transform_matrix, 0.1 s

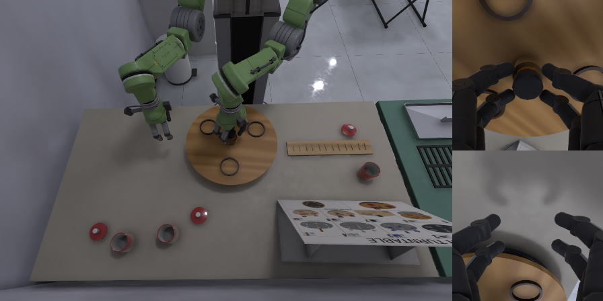R 410 -319 94, 0 0 -100, -98 -19 0, 61, tips 18 -38 146, 18 39 146, -18 38 147, -18 -38 146. L 445 -75 109, 0 0 -100, -64 76 0, 30, tips 18 23 147, 18 -23 147, -18 -23 147, -18 23 147. Base. Camera 829 -74 774, -43 -3 -90, 0 100 -3
right matrix: 0.190 -0.982 0.004 0.410 -0.982 -0.190 -0.001 -0.319 0.002 -0.004 -1.000 0.094; gripper: 0.061; thumb: 0.018 -0.038 0.146; index: 0.018 0.039 0.146; middle: -0.018 0.038 0.147; ring: -0.018 -0.038 0.146
left matrix: -0.765 -0.644 0.001 0.445 -0.644 0.765 -0.002 -0.075 0.001 -0.002 -1.000 0.109; gripper: 0.030; thumb: 0.018 0.023 0.147; index: 0.018 -0.023 0.147; middle: -0.018 -0.023 0.147; ring: -0.018 0.023 0.147
base: 0.000 0.000 0.000

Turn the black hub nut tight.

right matrix: 0.190 -0.982 0.004 0.410 -0.982 -0.190 -0.002 -0.319 0.003 -0.004 -1.000 0.094; index: 0.018 0.039 0.147
left matrix: -0.394 -0.919 0.000 0.445 -0.919 0.394 0.000 -0.075 0.000 0.000 -1.000 0.109; gripper: 0.029; thumb: 0.018 0.022 0.147; index: 0.018 -0.021 0.147; middle: -0.018 -0.022 0.147; ring: -0.018 0.022 0.147
